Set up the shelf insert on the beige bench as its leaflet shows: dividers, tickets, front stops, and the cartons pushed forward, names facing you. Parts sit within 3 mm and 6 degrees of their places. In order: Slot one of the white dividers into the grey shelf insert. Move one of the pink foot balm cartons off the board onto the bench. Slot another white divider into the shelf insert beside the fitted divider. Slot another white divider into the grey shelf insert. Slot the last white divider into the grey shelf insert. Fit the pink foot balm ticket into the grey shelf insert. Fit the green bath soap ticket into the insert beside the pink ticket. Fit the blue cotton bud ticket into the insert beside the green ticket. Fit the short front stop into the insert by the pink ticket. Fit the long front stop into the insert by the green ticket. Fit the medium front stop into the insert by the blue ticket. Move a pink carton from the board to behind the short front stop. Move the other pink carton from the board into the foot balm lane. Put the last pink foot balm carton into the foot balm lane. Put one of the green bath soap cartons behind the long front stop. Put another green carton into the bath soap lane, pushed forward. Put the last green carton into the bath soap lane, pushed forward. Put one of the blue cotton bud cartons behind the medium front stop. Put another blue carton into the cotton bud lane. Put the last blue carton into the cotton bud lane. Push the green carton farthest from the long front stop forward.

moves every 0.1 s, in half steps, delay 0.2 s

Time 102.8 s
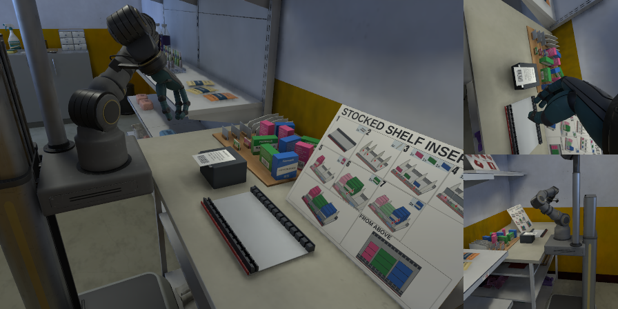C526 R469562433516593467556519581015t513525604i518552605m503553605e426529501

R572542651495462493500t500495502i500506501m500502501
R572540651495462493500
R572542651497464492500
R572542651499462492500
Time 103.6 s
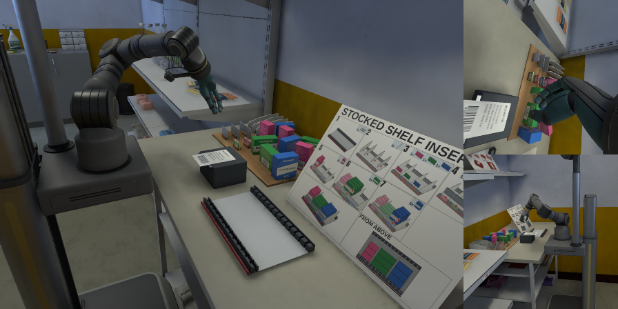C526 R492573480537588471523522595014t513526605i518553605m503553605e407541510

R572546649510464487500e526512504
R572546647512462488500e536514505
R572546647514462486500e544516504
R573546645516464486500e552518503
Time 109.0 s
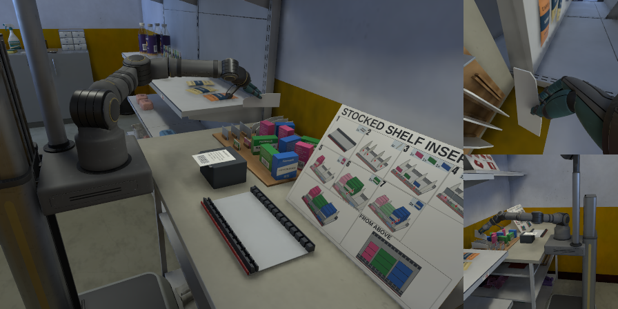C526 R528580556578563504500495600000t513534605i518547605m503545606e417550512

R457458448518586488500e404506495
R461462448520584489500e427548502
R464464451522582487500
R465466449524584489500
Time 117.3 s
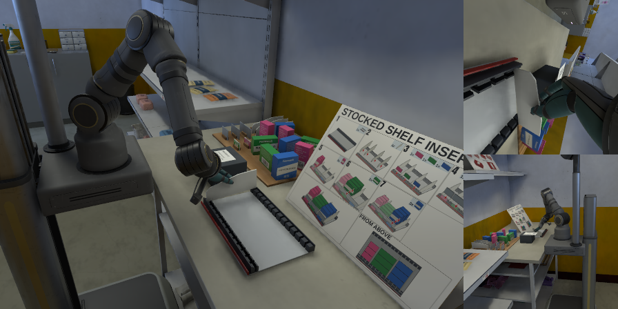C526 R500606428570563533450512586000t513534605i518547605m503544606e453516440

R506512503497500508500
R504514503
R502514502
R502512500
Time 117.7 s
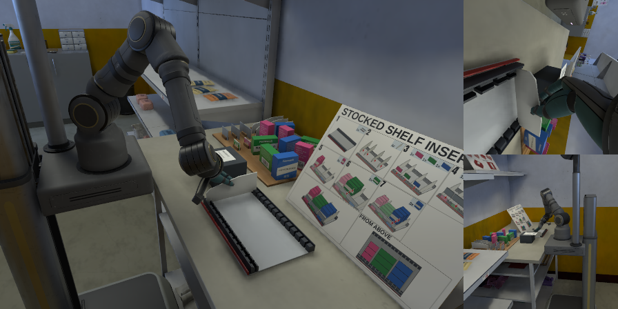C526 R500608429568566532449511585000t513534605i518547605m503544606e454517440

hold
hold
hold
hold
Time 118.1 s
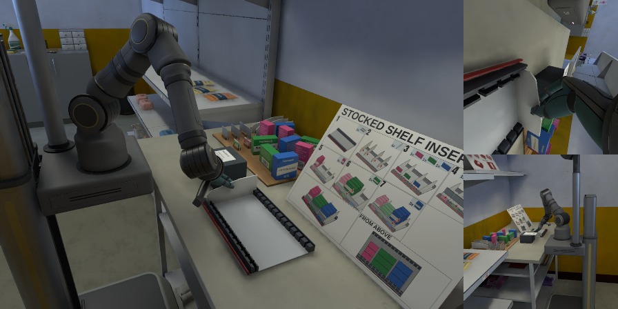C526 R500610429567567532449511585000t513534605i518547605m503544606e455518440

hold
Rt500503499m501499499
Rt500501500i500499500m500499500
Rt500499500i500501500m500501500
Rt500499500i500502500m499502500
Rt500498500i500503500m500503500
Rt500497500i500503500m500503500
Rt500493499i500507500m500507500
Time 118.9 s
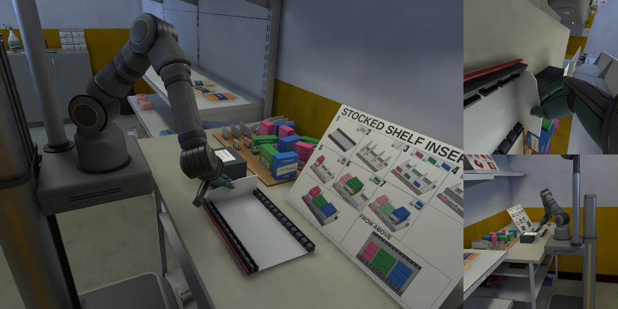C526 R500610429567567532449511585003t513532605i518548605m503546606e455518440

R500500500i500505500
Rt500496499i500502500m500504500
hold
R500496500m501500500
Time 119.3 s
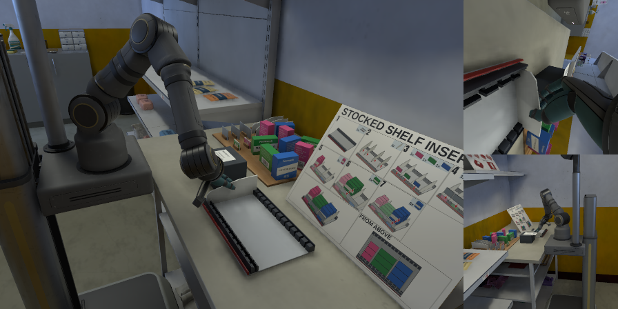C526 R500610429567567532449511585014t513526605i518554605m503553605e455518440

R500482500
R500468500
R500460502
R503458505500494502500
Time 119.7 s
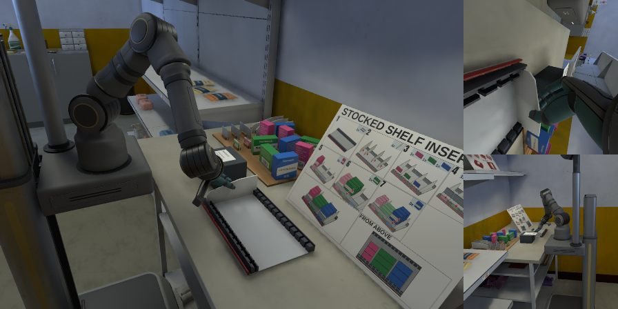C526 R500608428568567532449511585014t513526604i518553605m504553606e454517440

R510452517498474502500
R516448530498452502500t500496500i500504500m500504500
R523450541494432499500t500490500i500510500m500510500
R525460550492422499500t500486500i500514500m500515500
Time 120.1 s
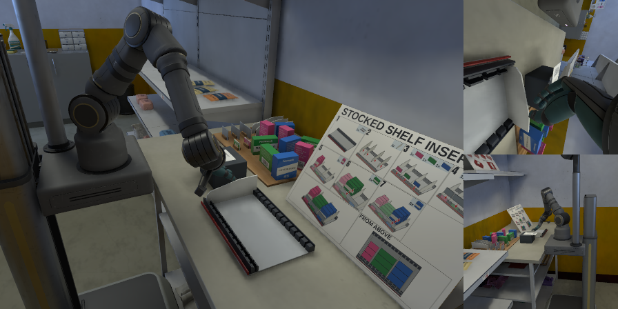C526 R501601431564567538441512580015t513525604i518553605m504553606e452515442

R529470554490416499500
R531476557488414496500
R530478559487414494500
R530482559485416492500
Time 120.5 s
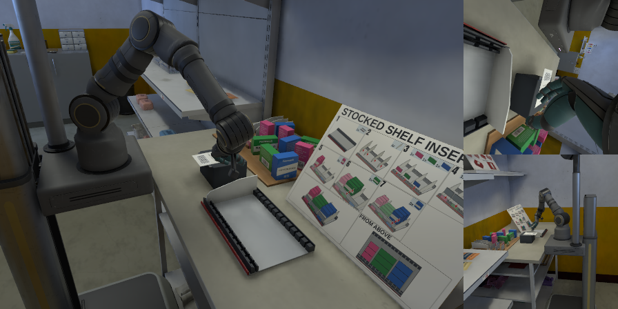C526 R504595439543569558413515547042t513513604i518566605m504567606e455518445

R528484560481416491500
R530484561479418489500
R528486560477418489500
R528486560478418487500
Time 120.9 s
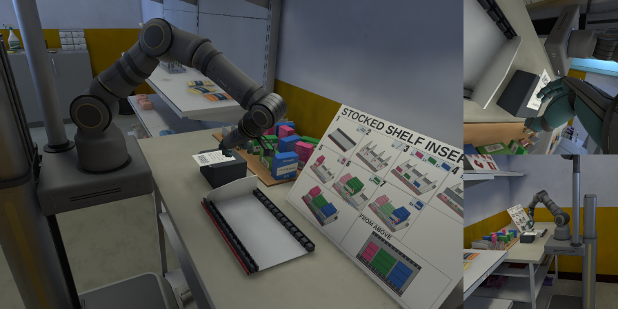C526 R508592449515575565403522497043t513511604i518567605m504568606e459522450

R528486562476418485500
R528486562476418483500
R527488564476418481500
R525488564474420480500
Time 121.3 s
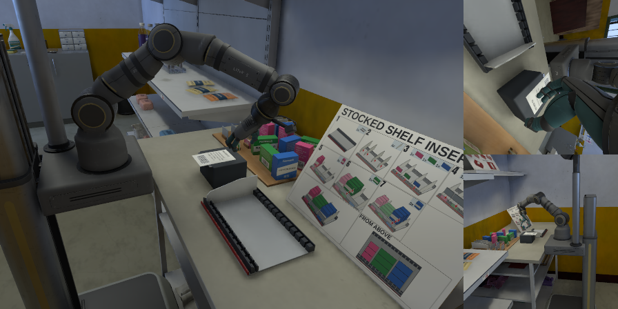C526 R511591457496581559413526458043t513511604i518567605m504568606e461524458

R525490564474420480500
R525490564475420478500
R525492564475420478500
R523492566477420479500
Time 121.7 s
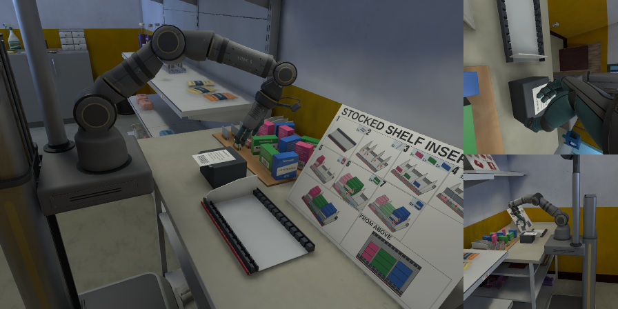C526 R515590467483589542442526423043t513511604i518567605m504568606e459525467

R521492566477420477500
R521492566479420477500
R521492564479418477500
R521492564481418477500
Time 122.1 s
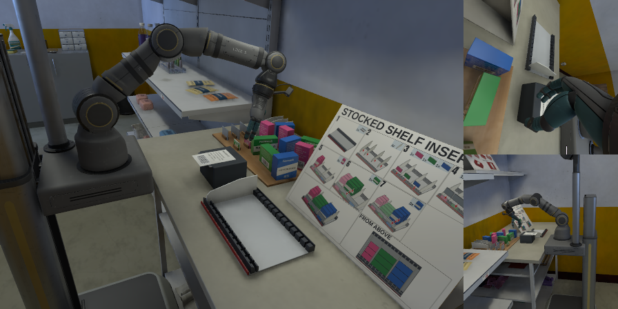C526 R518589476480595523483519403043t513511604i518567605m504568606e454524475

R521494564481418479500
R520494563485418480500
R520496563485416480500
R520496563488416482500
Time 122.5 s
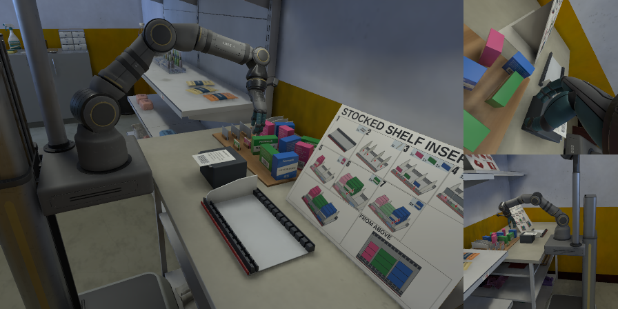C526 R522588485485599505527509404043t513511604i518567605m504568606e447521480

R520498561488416484500
R520498561492416485500
R520498561492414487500
R520498561495414489500
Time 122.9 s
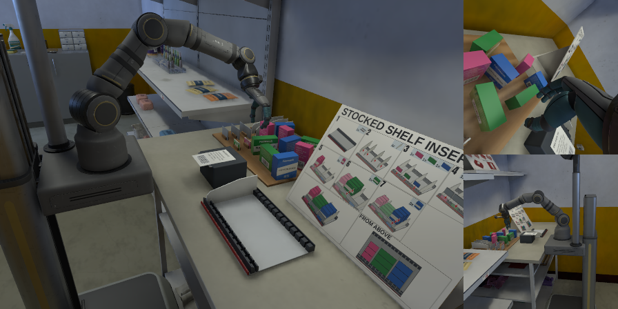C526 R525588495494600494567499426043t513511604i518567605m504568606e441518482

R520498561497414492500
R520500559499414494500
R520500557501414496500
R522500558502412498500
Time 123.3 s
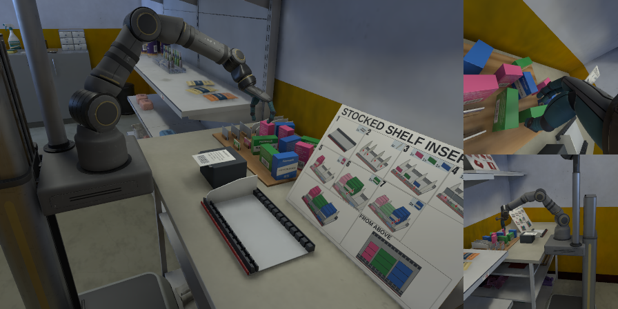C526 R528588504503599490593494463043t513511604i518567605m504568606e438514480

R522502558504412503500
R524504558503414505500
R525506556505414507500
R525508556507414509500
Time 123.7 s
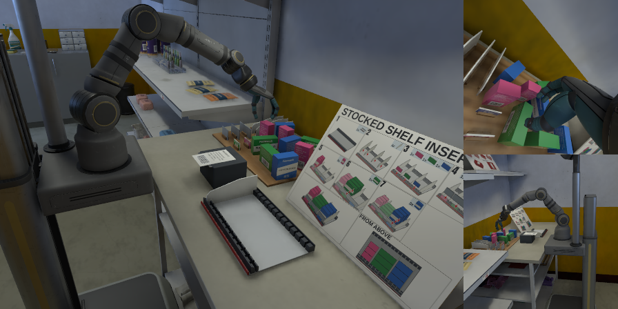C526 R531588514506600493599495509043t513511604i518567605m504568606e440513475

R525514554508416513500
R524514548510424514500
R520510533509448509500
R512504516
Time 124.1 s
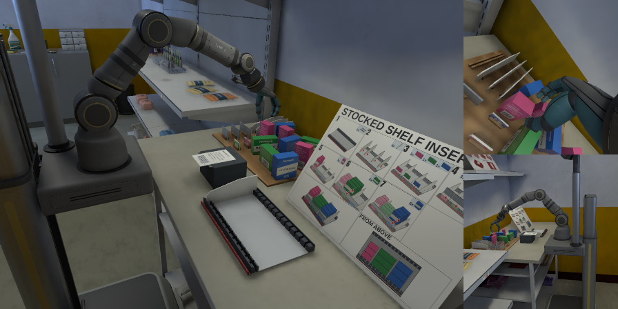C526 R535590523502600497586499551043t513511604i518567605m504568606e451517467

hold
hold
hold
hold
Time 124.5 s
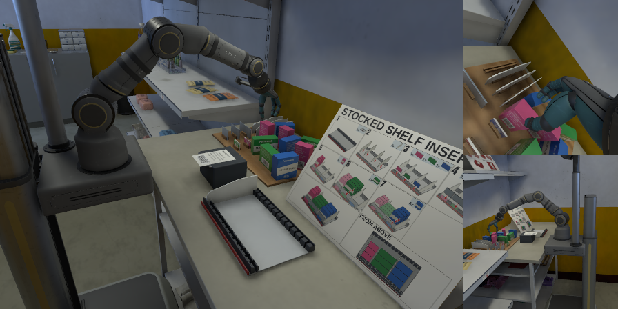C526 R536591525501600500579499562043t513511604i518567605m504568606e456520463

hold
hold
R500500498
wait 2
R499510496500510502500
R499522494500520502500
R499528494500520502500
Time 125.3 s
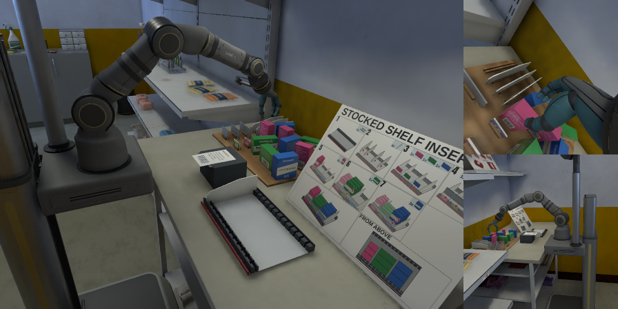C526 R536592524500600500580500560043t513511604i518567605m504568606e456520463

R501530494500514500500
R501532496
R500534498t500504500i500497500m500497500
R500528500t500506500i500495500m500495500
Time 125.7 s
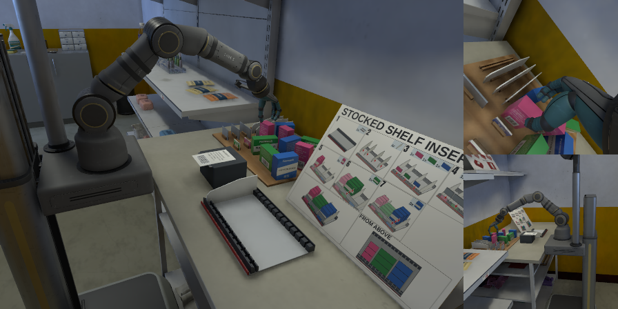C526 R536597524500600500584500554043t513511604i518567605m504568606e455521466

R500520500m500495500
Rt500504500i500495500m500494500
R500504498t500504500i500495500m500494500
Ri500495500m500494500
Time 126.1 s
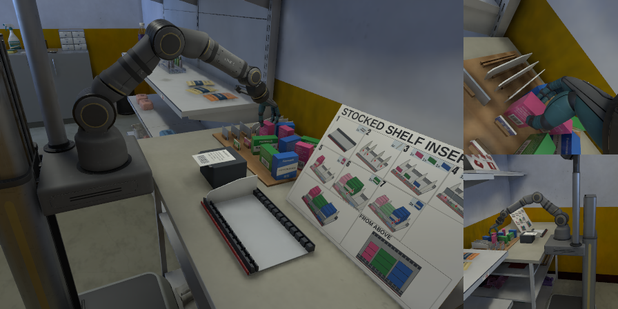C526 R536600524500600500584500554033t513517604i518562605m504563606e456522467

Rt500504500i500495500m500494500
Rt500499500i500499500m500499500
Rt500504499i499497499m500499499
Rt501509498i499495498m500498498
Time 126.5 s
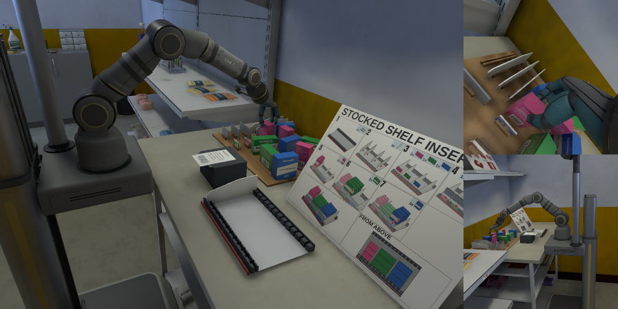C526 R536600524500600500584500554027t513518605i518558606m504558606e456522467

Rm500498499
R500494500i500495499m500497499
R500486500
R500472500
